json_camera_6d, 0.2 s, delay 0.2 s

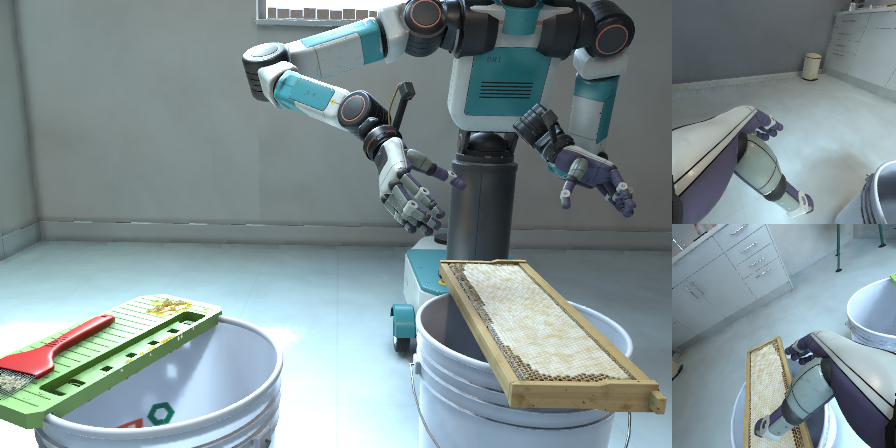R 166 -36 833, 82 55 -14, -44 46 -78, 93, tips 15 -10 122, 21 103 119, 4 105 123, -13 105 119, -28 102 98. L 496 -37 1058, -13 88 -45, -98 -6 18, 93, tips 15 10 122, 21 -103 119, 4 -105 123, -13 -106 119, -28 -102 98. Camera 705, 2 -97 -24
{"right": {"position": [0.166, -0.036, 0.833], "rotation": [0.366, -0.697, -0.616, -0.437, 0.456, -0.775], "gripper": 0.093, "thumb": [0.015, -0.010, 0.122], "index": [0.021, 0.103, 0.119], "middle": [0.004, 0.105, 0.123], "ring": [-0.013, 0.105, 0.119], "little": [-0.028, 0.102, 0.098]}, "left": {"position": [0.496, -0.037, 1.058], "rotation": [-0.132, -0.466, -0.875, -0.982, -0.058, 0.179], "gripper": 0.093, "thumb": [0.015, 0.010, 0.122], "index": [0.021, -0.103, 0.119], "middle": [0.004, -0.105, 0.123], "ring": [-0.013, -0.106, 0.119], "little": [-0.028, -0.102, 0.098]}}

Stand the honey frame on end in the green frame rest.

{"right": {"position": [0.180, -0.004, 0.817], "rotation": [0.252, -0.399, -0.882, -0.567, 0.677, -0.469], "gripper": 0.093, "thumb": [0.015, -0.010, 0.122], "index": [0.021, 0.103, 0.119], "middle": [0.004, 0.105, 0.123], "ring": [-0.013, 0.105, 0.119], "little": [-0.028, 0.101, 0.098]}, "left": {"position": [0.496, -0.037, 1.058], "rotation": [-0.132, -0.465, -0.875, -0.982, -0.058, 0.179], "gripper": 0.093, "thumb": [0.015, 0.010, 0.122], "index": [0.021, -0.103, 0.119], "middle": [0.004, -0.105, 0.123], "ring": [-0.013, -0.106, 0.119], "little": [-0.028, -0.101, 0.098]}}
